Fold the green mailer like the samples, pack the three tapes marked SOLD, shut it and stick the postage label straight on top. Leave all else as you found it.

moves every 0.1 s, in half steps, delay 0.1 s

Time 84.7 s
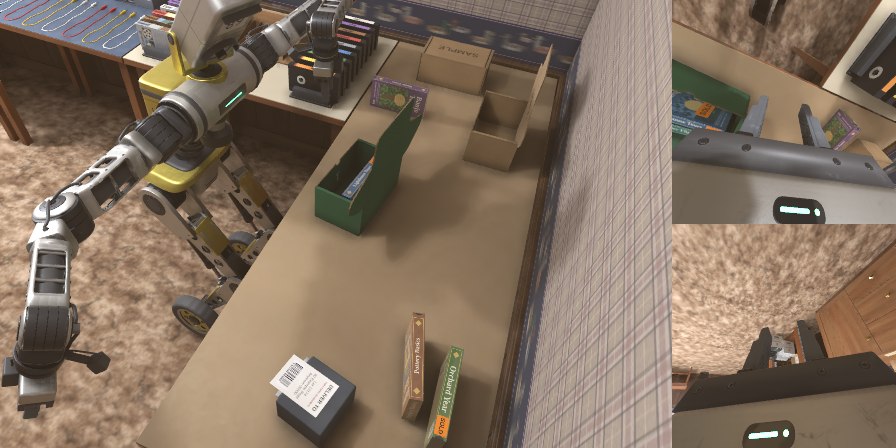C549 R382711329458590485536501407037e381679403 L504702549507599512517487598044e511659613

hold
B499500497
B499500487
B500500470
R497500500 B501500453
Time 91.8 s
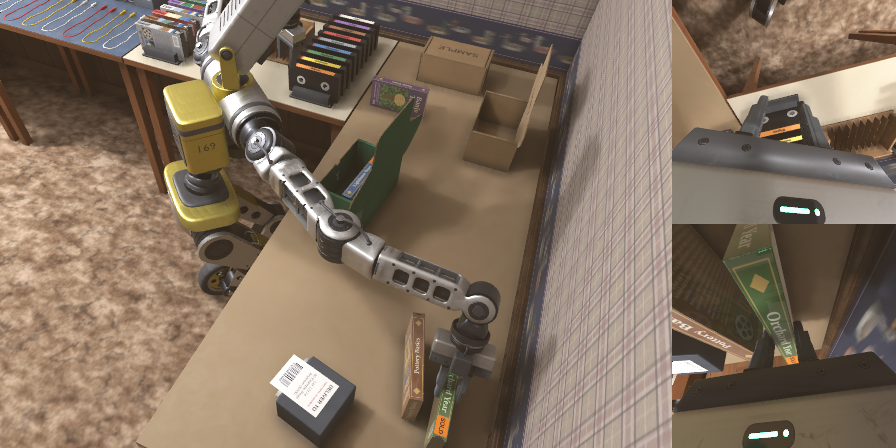C549 R565732343485590459594500466027e511684402 L473702590495599513433487573044e426659635

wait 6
Re501502499
hold
Re501502499
Re501500499
Re501500499
Re501500499
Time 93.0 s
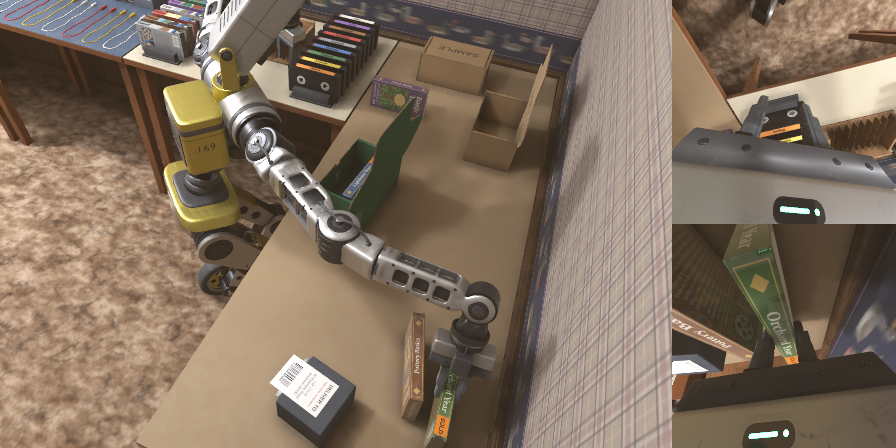C549 R565732343485590459594500466027e511685402 L473702590495599513433487573044e426660635

Re501502499
Re501500499
Re501500499
Re501500499
Re501500499
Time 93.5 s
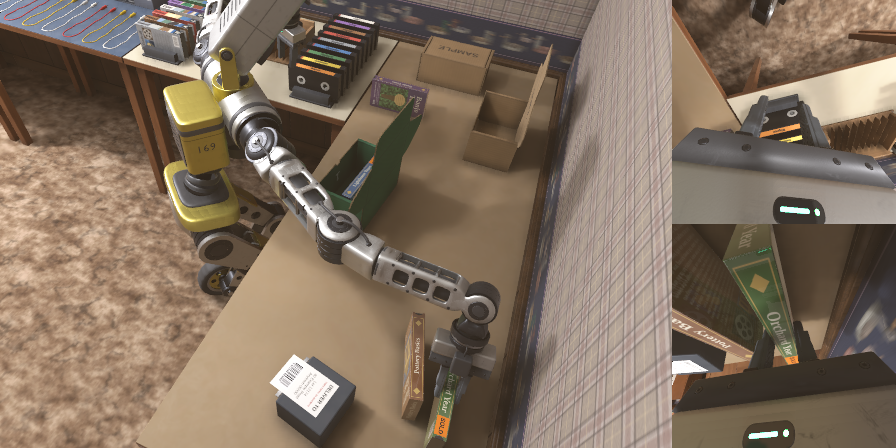C549 R565732343485590459594500466027e511685402 L473702590495599513433487573044e426659635

R500496500e501500499
R500482500e501498499
R501460501500498500500e503494500
R503426503500494500500e505486503
R503396500500490500500e511478506
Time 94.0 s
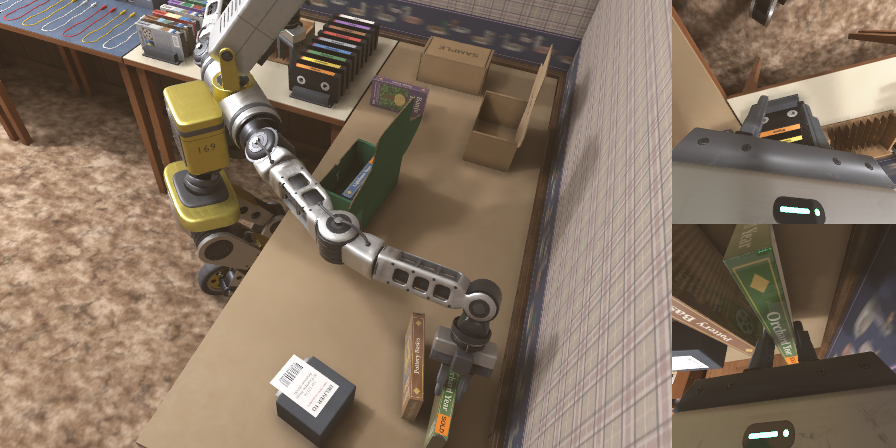C549 R565727343486590459594500467027e512684403 L473702590495599513433487573044e426660635

R499384501500488500500e518476511
R494394505499488501500e515484511
R479430513499488501500e485510486
R468458521497486500500e449526468
R459474523497486500500e424508458 Le499500499
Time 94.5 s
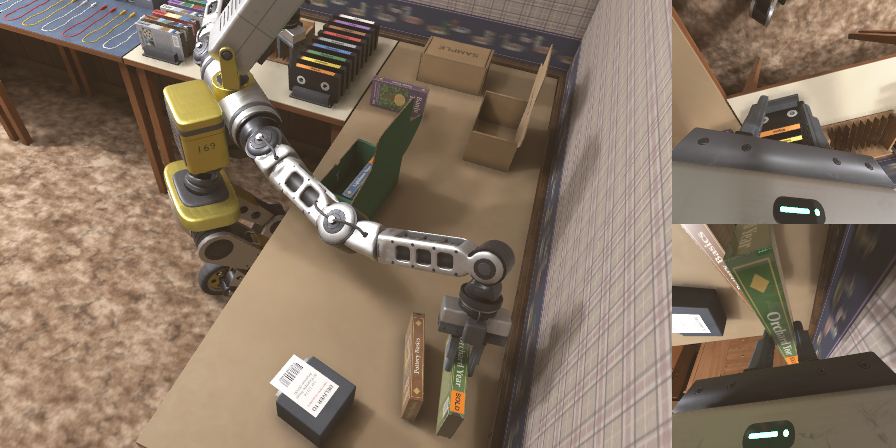C549 R564704345490590458597500477027e513681403 L473702590495599513433487573044e426659635

R457482530500484500500e414484459
R437480546500478500500e377468452
R412472563499470499500e341454452
R401484573500470500500e339448473
R413506573504474502500e363452494
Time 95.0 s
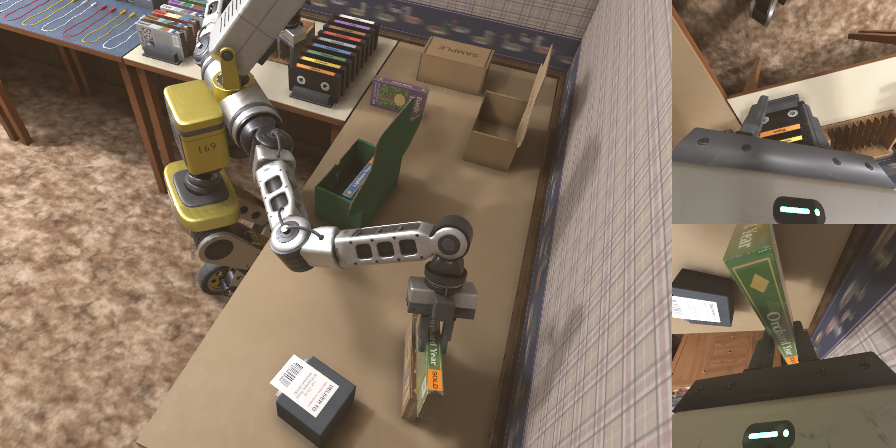C549 R550699353498589455600499493027e487679393 L473702590495599513433487573044e426659635

R421510582508482503500e386452508
R427508595511488501500e403452517
R436508603513494502500e425464519
R443510607514500501500e447490513
R446510608515502502500
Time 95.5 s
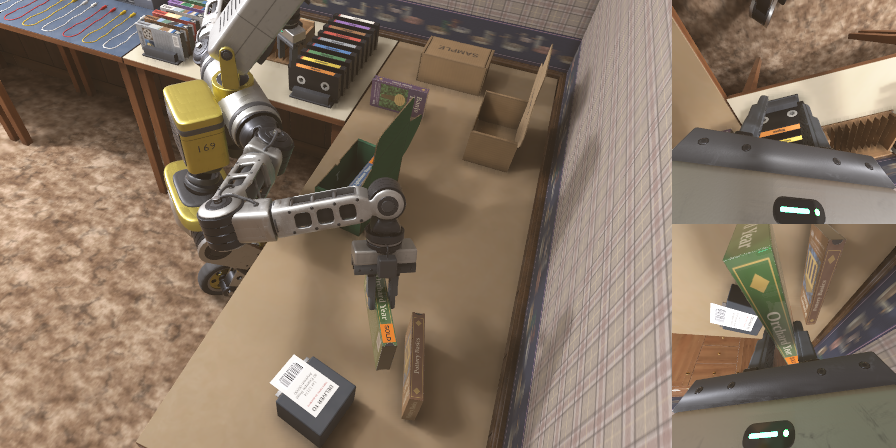C549 R530701376504592460600500509027e458667395 L473702590495599513433487573044e426659635

R448510603515500502500
R462508572511500501500
R484504530
hold
hold
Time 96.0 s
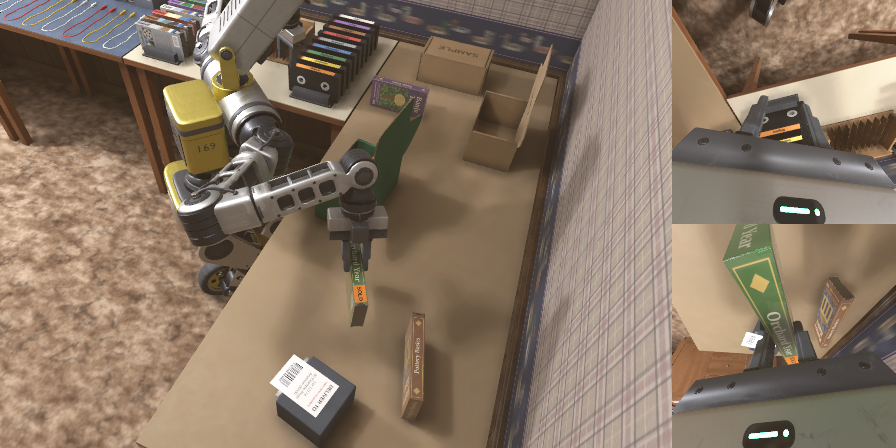C549 R520702396503595468600500509027e451668397 L473702590495599513433487573044e426659635

R500500503
hold
B500500498
B498500490
B496500478
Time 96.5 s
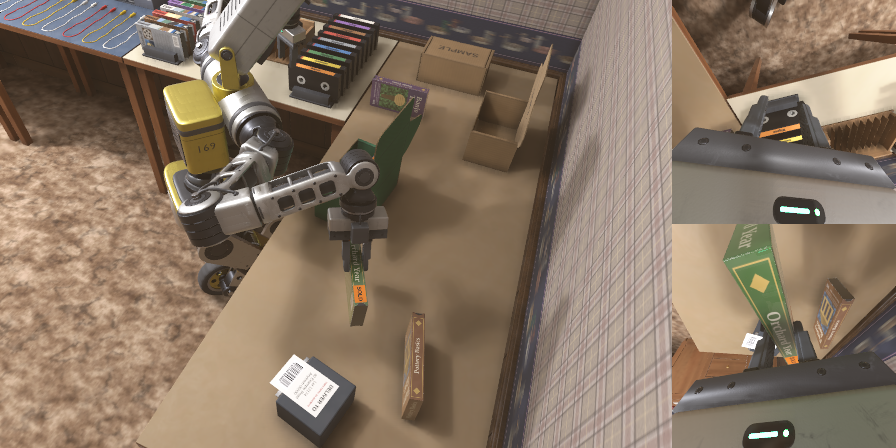C549 R520703396503595469600500508027e449668397 L473702590495599513434487574044e427659635

R497498497 B494500465
L501500499 B492500453
R497500500 B491501442
R497500500 B489501434
B488501428
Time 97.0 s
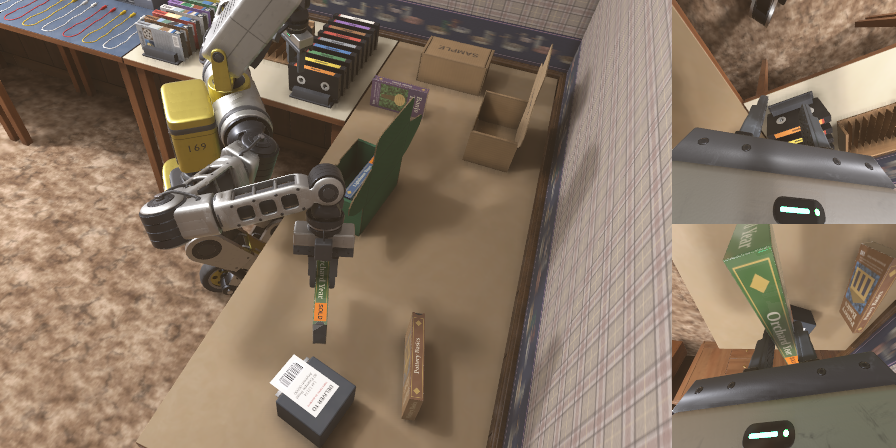C549 R496703383498595469600500492027e424668395 L482702582497599513446487583044e446659633

B487501424
B487501422
L500500500 B488501424
B489501428
B489500433
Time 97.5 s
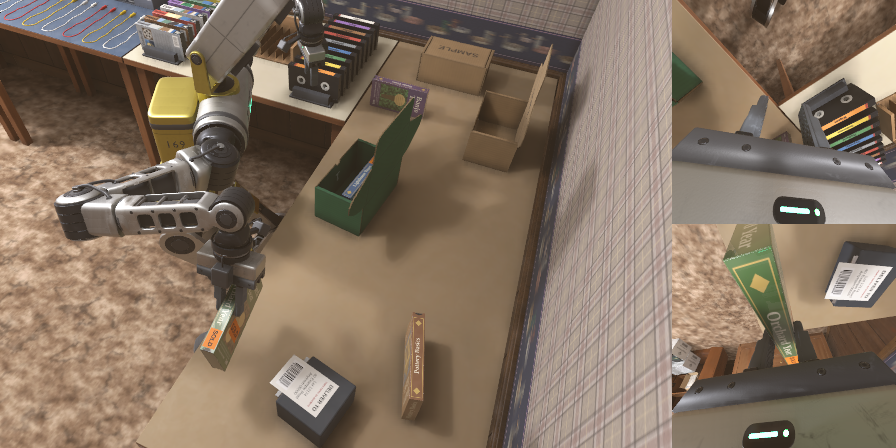C549 R456703370490595471594500467027e393668399 L493702566501599514469487594044e469659626

B490500441
B492500451
B494501463
L500500503 B496500475
R503498500 B498500489
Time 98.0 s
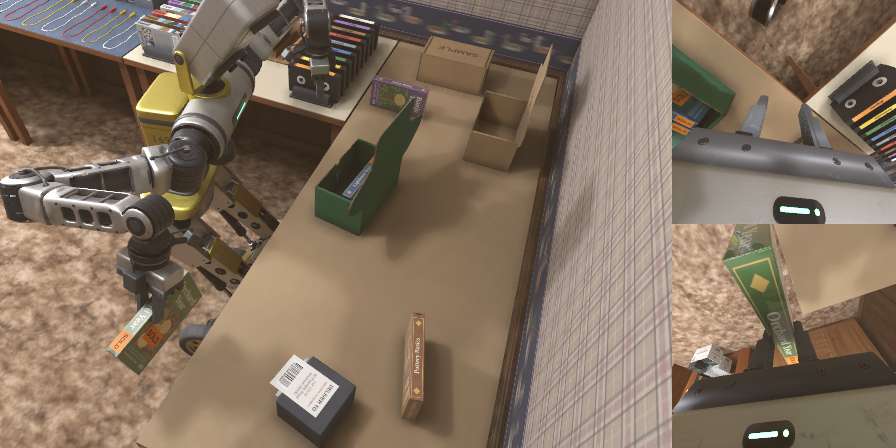C549 R423703367484595473586500448027e367668408 L498702552503599513489487599044e487659615

hold
hold
R501498501
hold
hold
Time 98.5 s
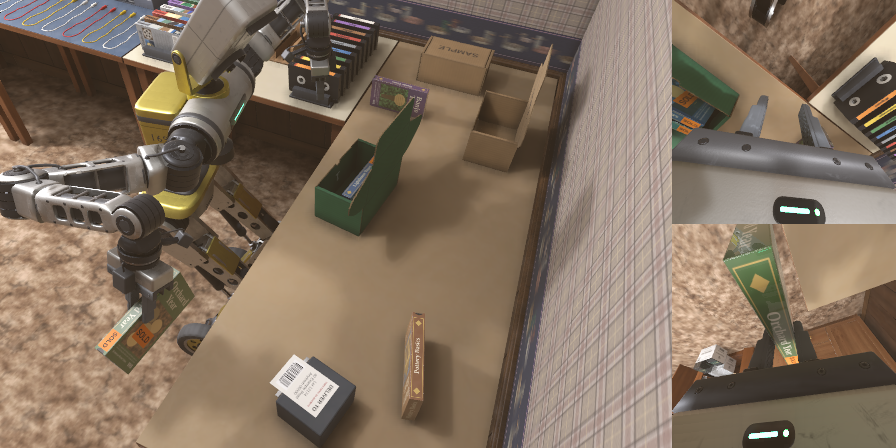C549 R420703367484595474585500447027e365668409 L499702550504599513491487599044e489659614

R546506534506498495500
R591514566511498488500e533488462
R612516580512498486500e548476454
R610516581514498485500e558494442
R610518581515496484500e572516430
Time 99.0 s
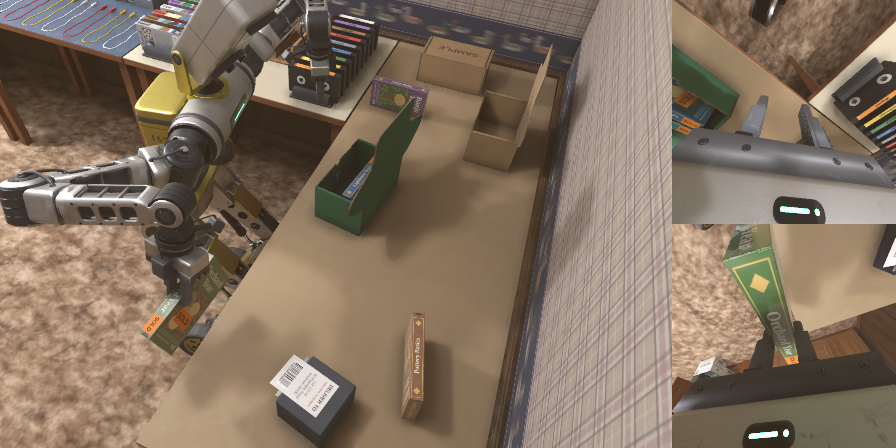C549 R438706380491598480585497448027e371665403 L499702550504599513491487599044e489659614

R610518581515496484500e583526428
R610514584514498485500
R605510583512498486500
R576504566509498489500
R548498548
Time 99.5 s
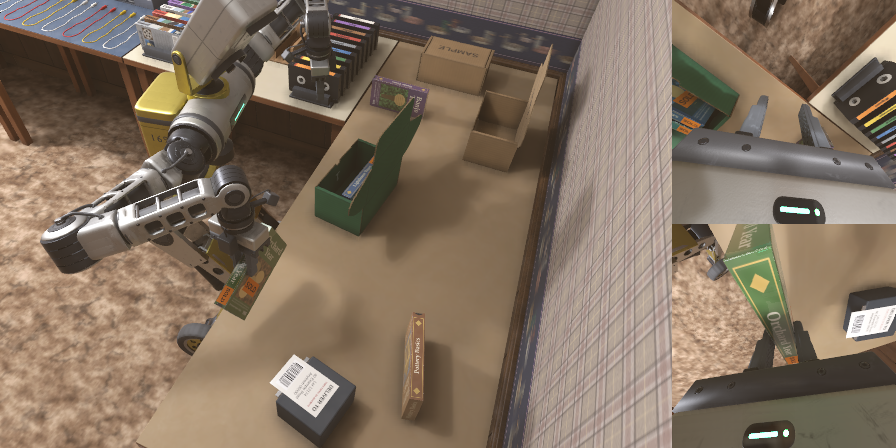C549 R466710401504600491586492449027e395672384 L499702550504599513491487599044e488659614

R533494537502500496500
R532496536
R532498536503500497500e577546487 Le501500499
R531496537e564522494 Le501500499
R526490535e552498499 Le500500500
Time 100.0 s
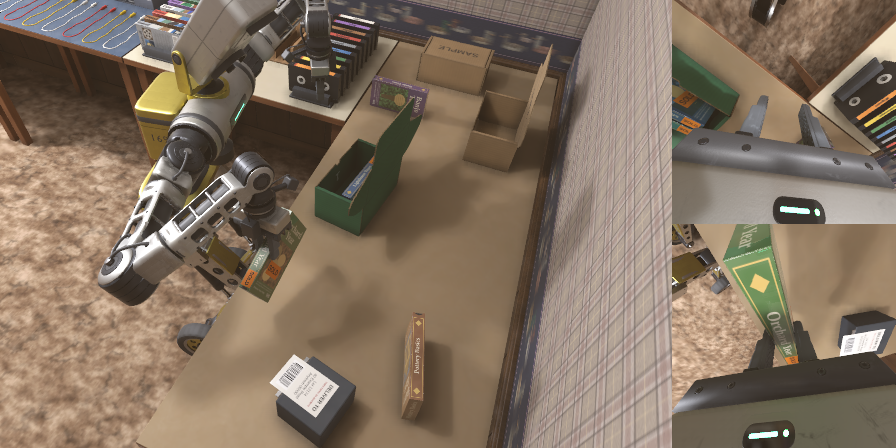C549 R476709412507600493586490449027e420686377 L499702550504599513491487599044e489659614

R522488534499498499500e548492503
R519488534e548488503 Le499498499
R521490535e548488505
R521488535500500500500e549486507
R525486542e558482510
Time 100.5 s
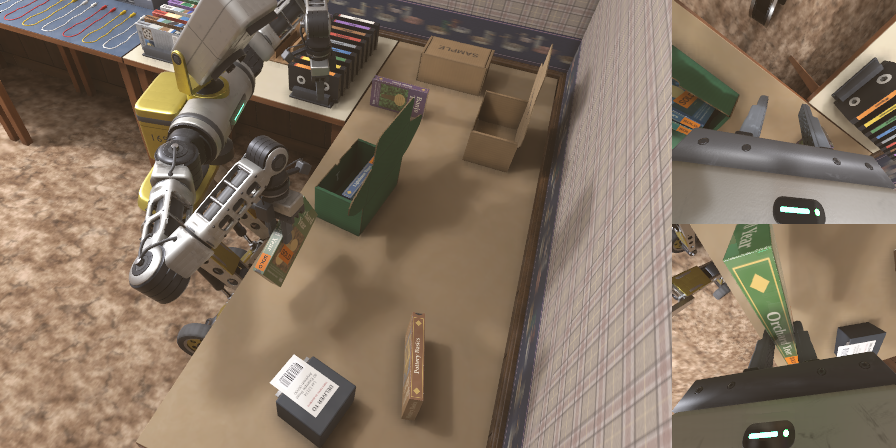C549 R482706421507599492586490450027e434683378 L499702550504599513491487599044e488659614

R537478569499500501500e591466523
R553470598496500501500e619442543
R558468612493500504500e621418563
R556472613491502505500e603400579
R556478613490502507500e588392595
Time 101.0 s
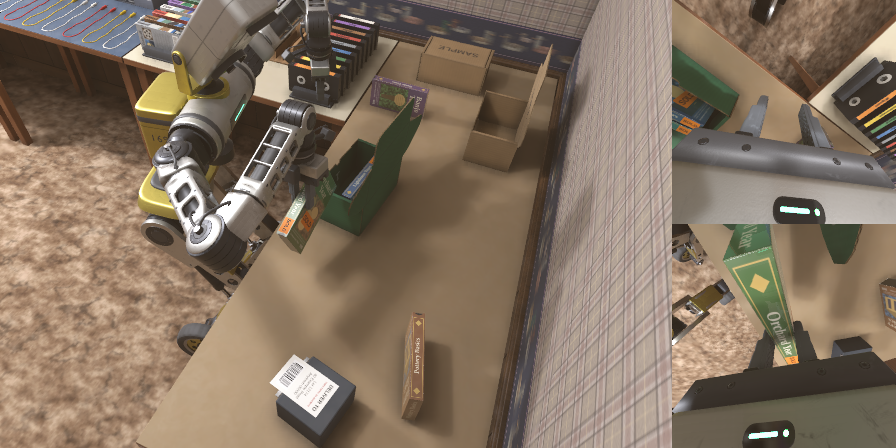C549 R493700442504599488586490450027e456672386 L499702550504599513491487599044e488659614

R555484615487502506500e575392616
R552490615484502509500e561396636
R552494615481502509500e551410653
R552496615480502510500e548438664
R552500615481500512500e543470668
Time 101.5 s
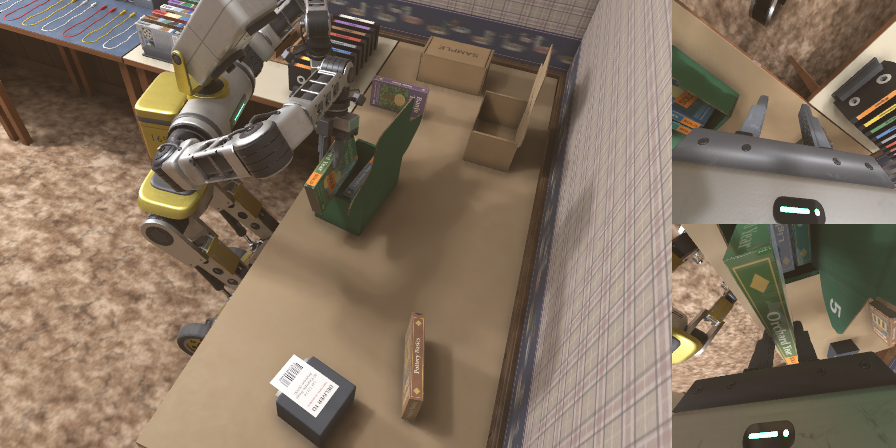C549 R507697472496596472585489449027e476645419 L499702550504599513491487599044e488659614

R549508615481500512500e533494672
R545512607484500509500e525518663
R533510578488500508500e516528617
R519506545494500505500
R508504517
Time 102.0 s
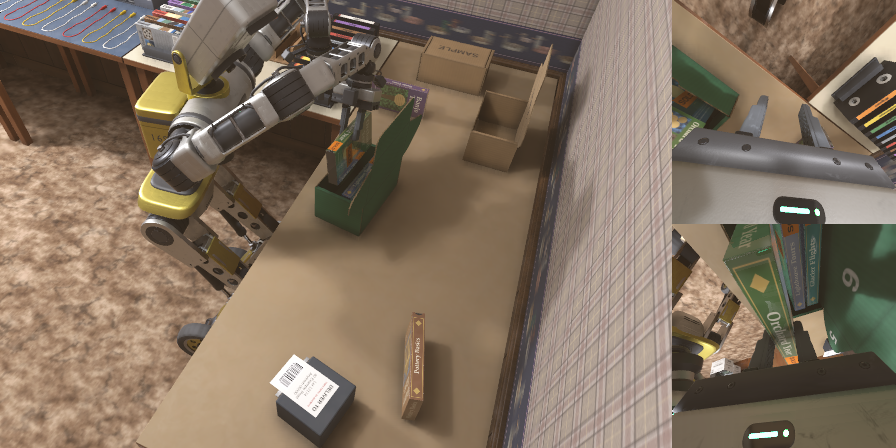C549 R519699497486590458586489450027e484644460 L499702551504599513491487599044e488659614

hold
R500500500
hold
R500506500
R500540500
R500578500
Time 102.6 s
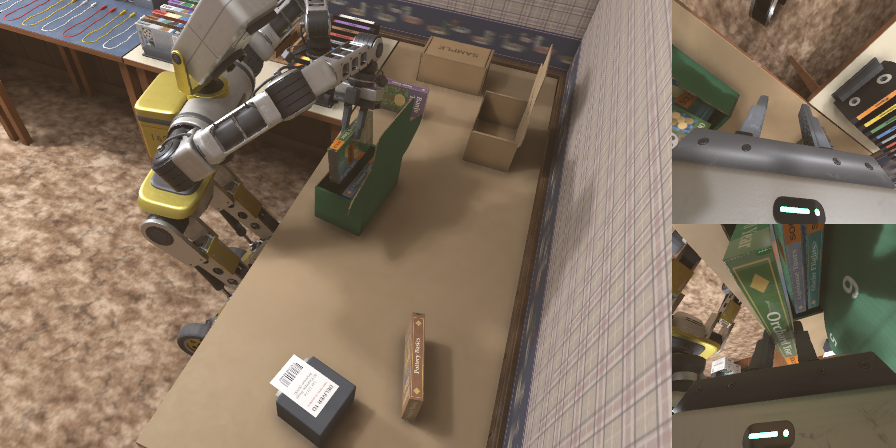C549 R519701498486590458586489450027e486647463 L499702550504599513491487599044e488659614

R501598499499500501500
R504598499
R504586499
R506570497
R503548497
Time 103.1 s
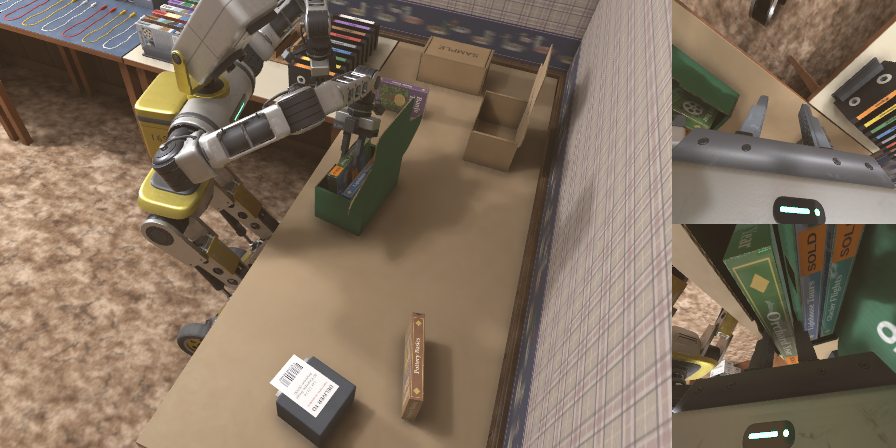C549 R520723498485589457586490450027e490656462 L499702550504599513491487599044e488659614

R501528499
R501514499
R503508500
R501504501
hold
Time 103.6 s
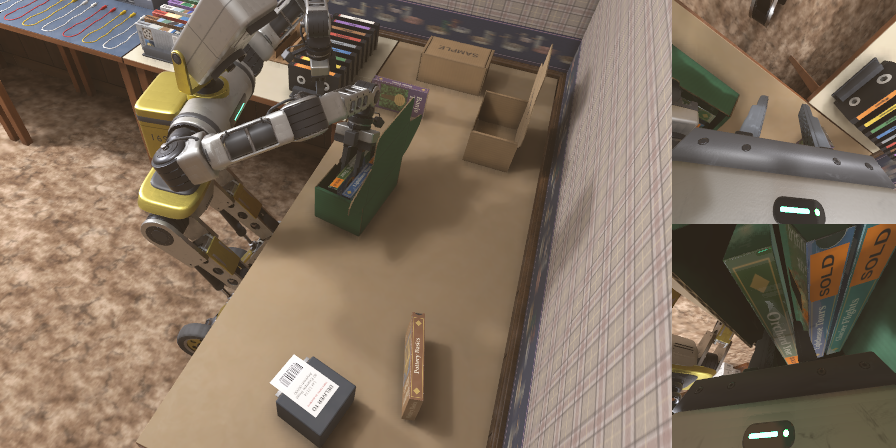C549 R521731497486589457586490450027e492660463 L499702550504599513491487599044e488659614

hold
R500502500500500500510 L500500500500500500460
L500500500500500500460
L500500500500500500460
hold
hold
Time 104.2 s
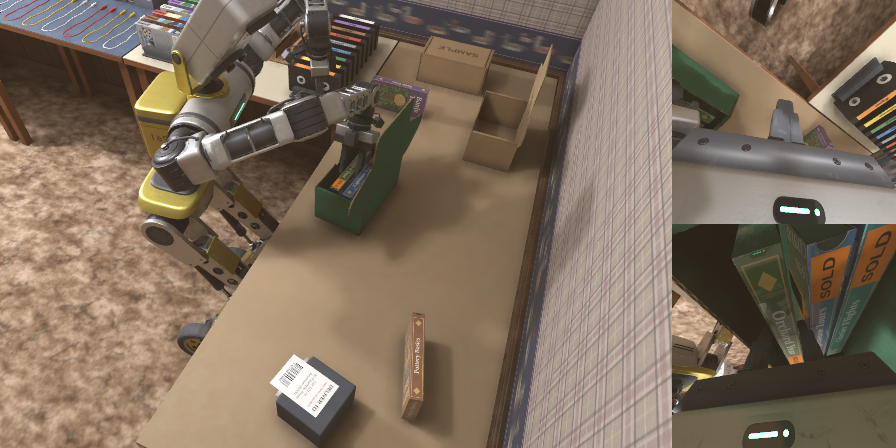C549 R521732497486589457586489450037e492660463 L499702550504599513491487599000e488659614

hold
R500488500
R497466500
R500442492514500495500e485454460 L523496496499502499500
R504422472540498488500e475432394 L564490488496504496500
R502412455558498483500 L594484482495504494500
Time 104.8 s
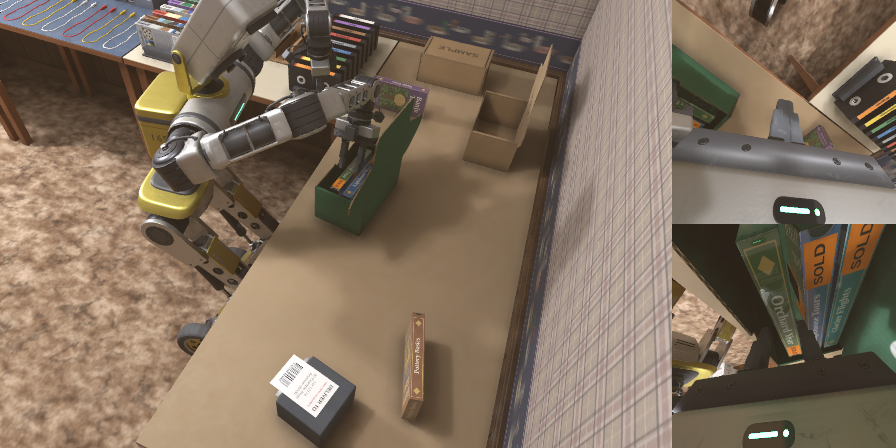C549 R520725497487591460586490450037e491656460 L500702550504599513491488599000e489659614

R492412443559498482500 L604482482493506493500
R480424432548498484500 L606482483493506490500
R466440420533498489500 L607484482493506490500e526494472
R458454411525500491500 L606482480495506491500e526490466
R453462408519500494500 L606482483495506491500e527492465
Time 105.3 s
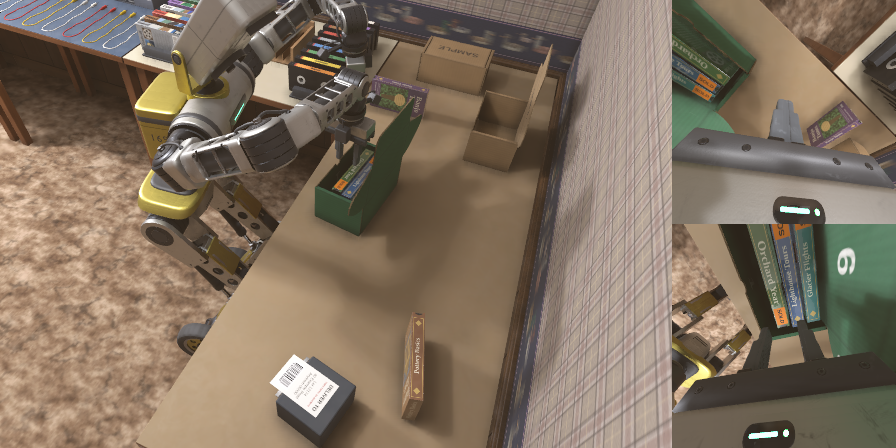C549 R517705481502600504586500450037e476645419 L527698545511599507495494600000e496659607

R448466407516500494500 L606484480492504491500e529496460
R448466407514500495500 L605484476492502491500
R461468403516502494500 L604486469493496493500
R483470400516502494500 L600488459493488493500
R520482409516500494500e448540458 L592494447492478494500
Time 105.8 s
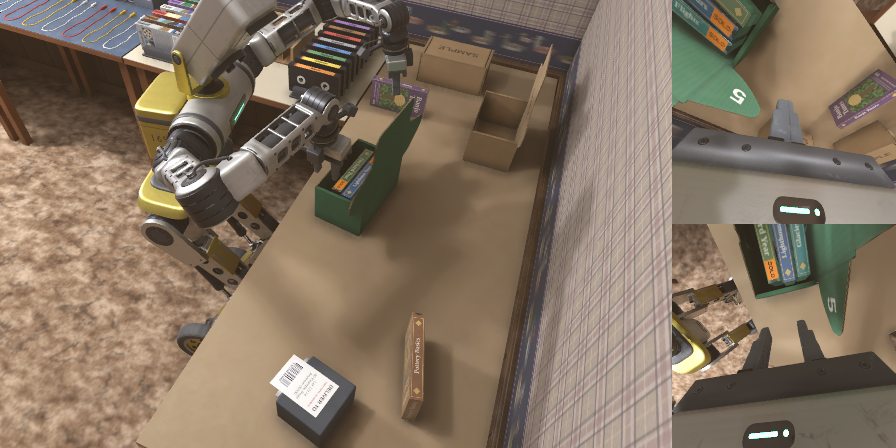C549 R504695457510597520586502449037e452652392 L554694539516599500497500600000e504658595

R565498431513500496500e494522487 L584498435492466497500
R580508455509500498500 L566516430494464505500
R561510475504500499500 L543540429498470515500
R533504489503500497500 L520542444502480517500
L504522472502490509500
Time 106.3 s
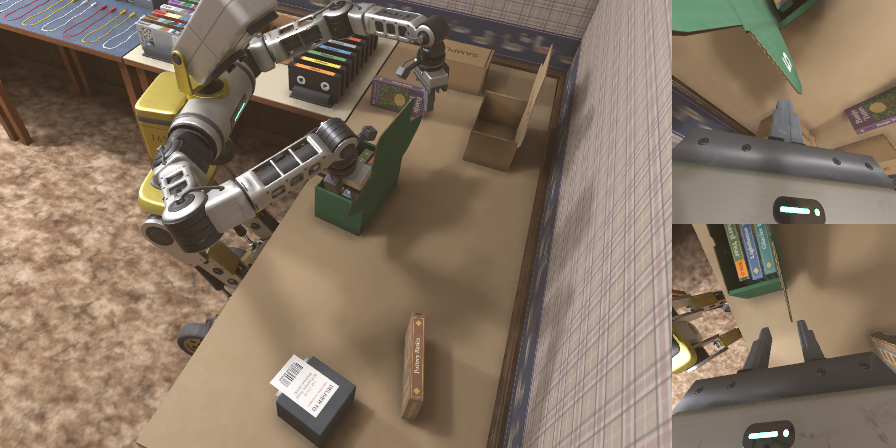C549 R516694440513594531586504450037e449659387 L573697523513599500471504596000e513659569

hold
hold
L501500499
hold
hold
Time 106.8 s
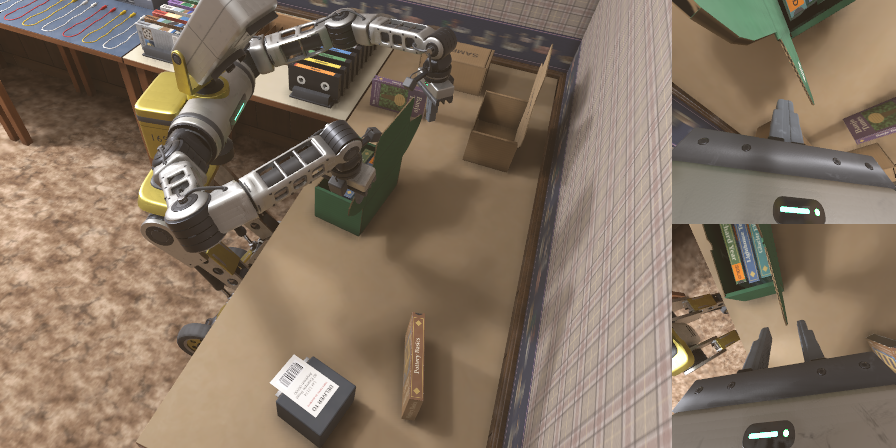C549 R518694440514594531586503450037e449659387 L574700519509600501467502594000e514661563

hold
hold
L501500501
hold
L501500501
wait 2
R505528509 L491518505499498514500
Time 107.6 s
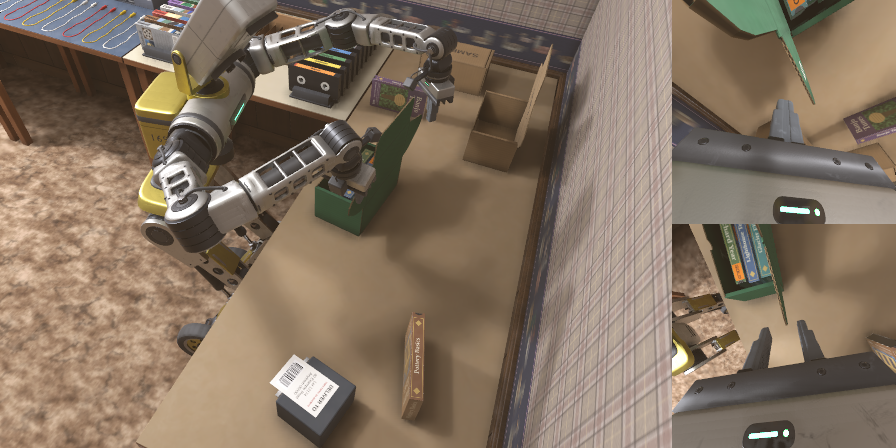C549 R518694440514594531586503450037e449659387 L574700520509600501467502594000e514661563

R510554518 L482534510499498525500
R513562521 L481534512500498518500
R510548518 L484518509501498507500
R504528510 L490506507
hold
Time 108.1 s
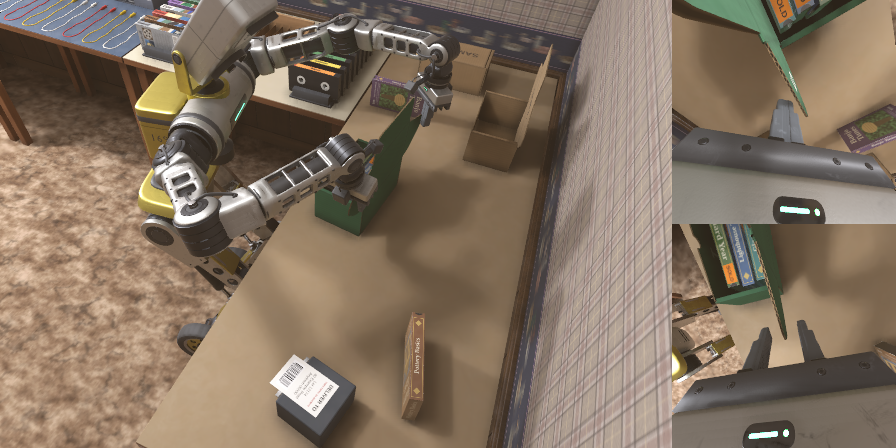C549 R520705444514594531586504450037e452662387 L571705522497600501465498594000e515664563

hold
hold
R500500500499500501463
R500500500
hold
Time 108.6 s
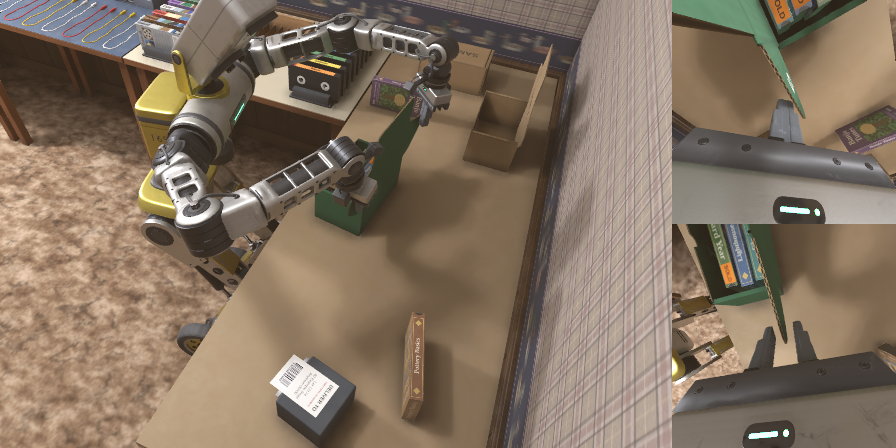C549 R520706444514594531586504450011e453663387 L570706522497600501465498594000e515664564

hold
R500500500500502500500 L499500501
R491498505499514499500 L490500507500494500500
R484498512499530499500e480486496 L481498515500488500500
R475498520499546499500e476480497 L472498517499480499500
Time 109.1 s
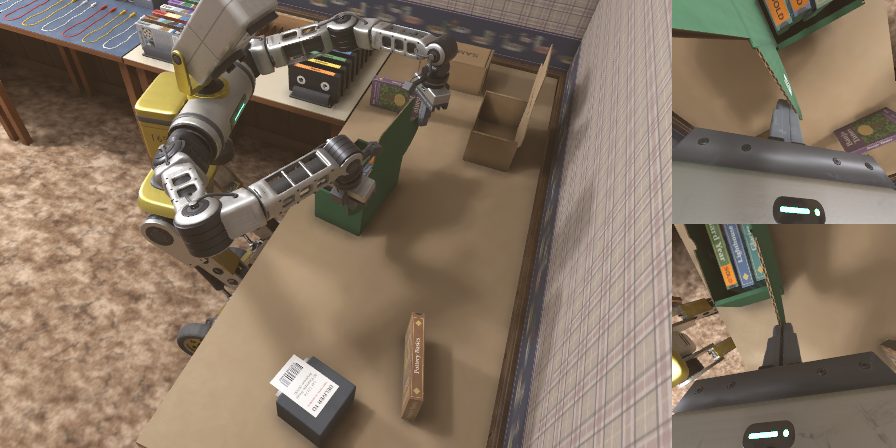C549 R519706445516594530583503444002e452662387 L569706523497600501462497593000e515664565

R472498528499556499500e480476502 L465498518500474497500
R468498537497566500500 L458498516501472499500
R469498544499572501500 L454498512500470500500
R476498548499574501500 L452500506500468500500e484488542
R482498551499576501500 L450500502499466499500
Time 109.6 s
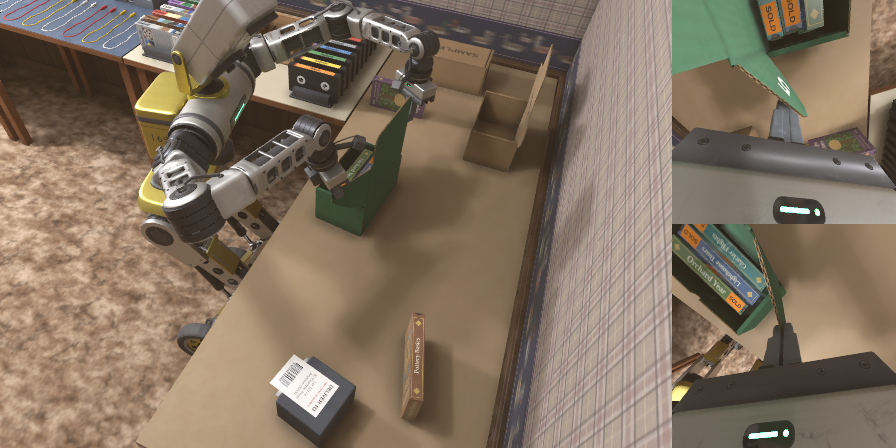C549 R511706454530594515541502409002e449655389 L559705527498600501441498581000e513662578

R489498553499576501500 L451500493500466500500
R496500555499574499500e542430583 L453500486500468500500
R504500553499572499500e543434593 L454500479500468500500
R509500549500570500500e542448594 L459500475497470500500
R512500543500562500500 L469500474497474500500
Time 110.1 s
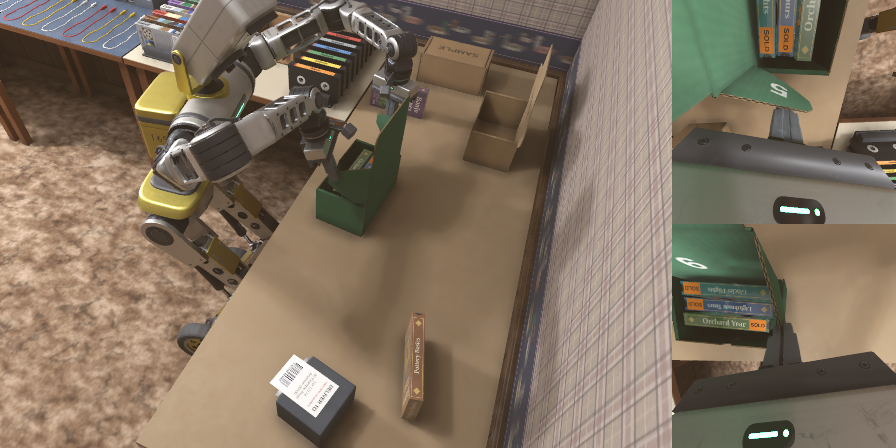C549 R511706469532594490468500405002e462635413 L545705523500600500418500557000e509659585

R509502534499550499500 L476500479499480499500
R500508521495528488500 L479508489493490490500
R488518514490510480500 L482514500488498481500
R481524512484502474500 L480522510484500474500
R481530512482500471500 L481526512482500468500
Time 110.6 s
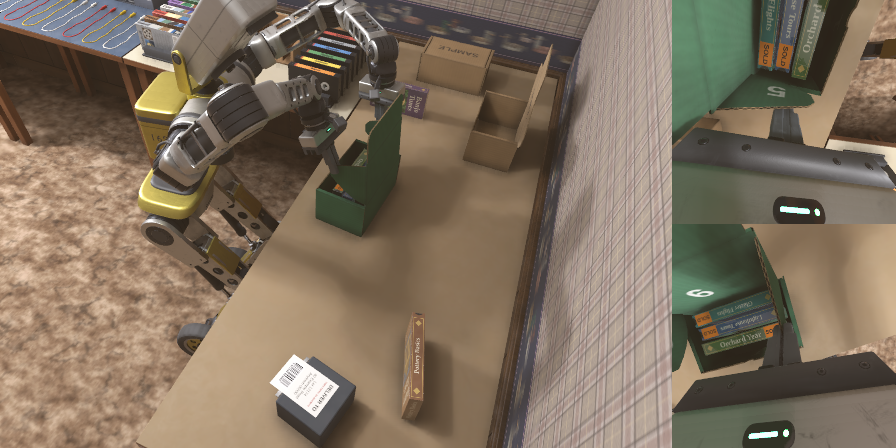C549 R510710475541588475447501416002e465629428 L540708521512599493414514549000e506660592

R481534512481498466500 L481530512479500465500
R482536510479498465500 L482532510479500465500
R485536508480500469500 L484532509482500468500
R490532507483500475500e509502600 L488530508486502472500e472522544
R494520505489500485500 L499518517491502484500e476516533
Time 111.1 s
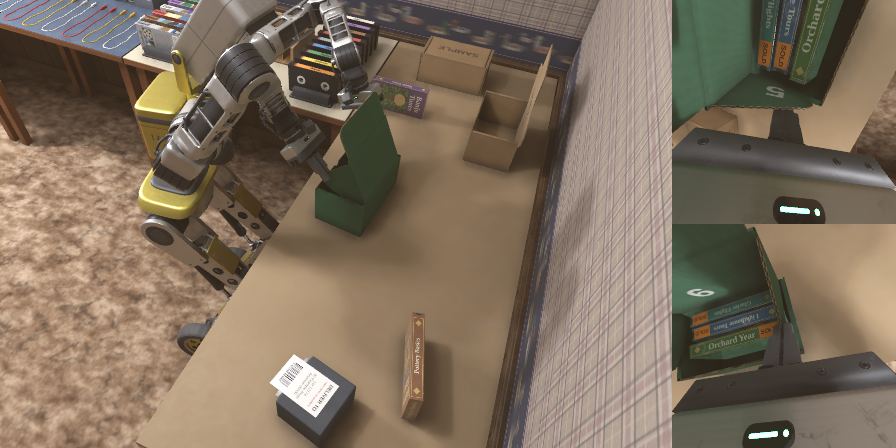C549 R506718477563568463447503415002e466625448 L536716524539589477422545544000e500665606

L510498529
L506454540503500503500
L503414543505500509500
L526398517510500518500
L550402484517500528500
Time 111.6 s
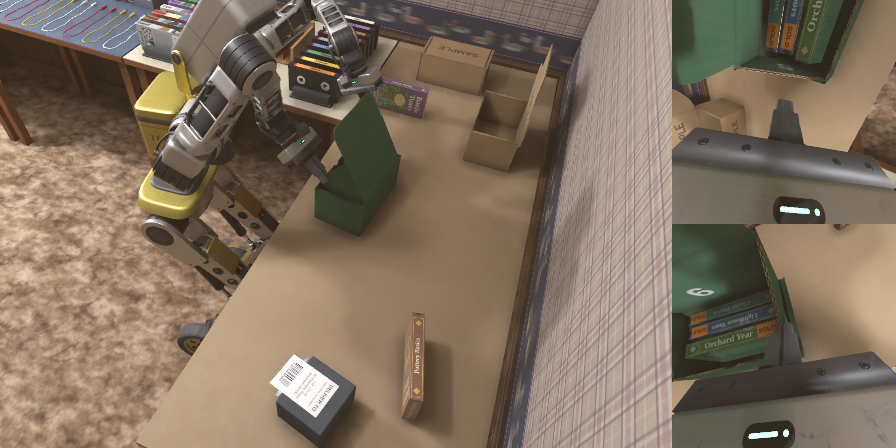C549 R505719477566564461447503415002e466625457 L537705532540589477423546544000e493666613

L560408465518500532500e552430397
L556414463515500529500
L540442475512500519500
L518476490
L506496500
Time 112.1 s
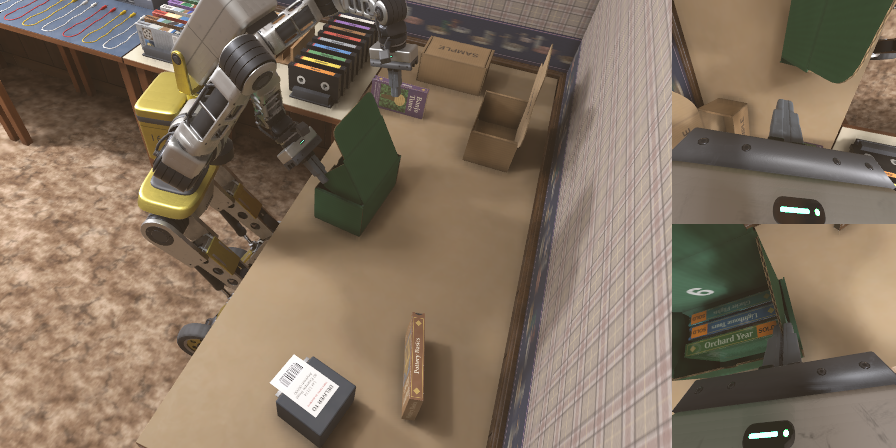C549 R505719478566564461447503415002e466625457 L550685525518598489415520549000e503651590

L503500503499498499500
L503500500500498500540
L511492477504500507540
L526480445508500515540
L528474424512500519528
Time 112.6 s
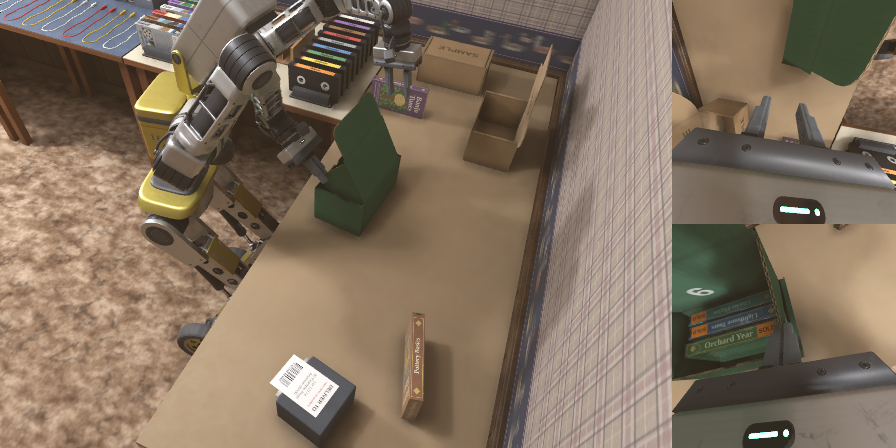C549 R505719478566564461447503415002e466626457 L552683520513599492414515549045e506650581

L521474422512500519500
L494484427509500516500
L458496438507500510500
L432506451503500506500
L418514463
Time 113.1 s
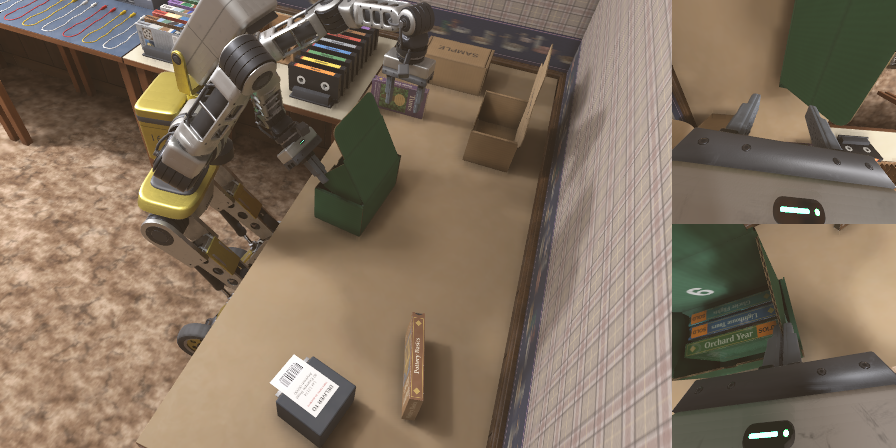C549 R505719478566564461447503415002e466626457 L546680502500600500413500550064e508647559

L423524483
L439534507e496496547
L458542519
L469548520
L481556515
